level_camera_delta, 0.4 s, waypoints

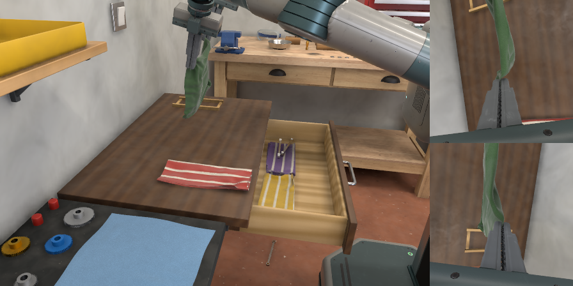R -28 219 1267, -34 94 -5, -92 -32 22, 3. L -70 257 1053, -17 93 33, 94 25 -21, 2. Base. Camera 1333, 0 45 89, 100 -1 0

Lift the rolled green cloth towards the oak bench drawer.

R493510512502500502497 L487480500487493512501 B500500500
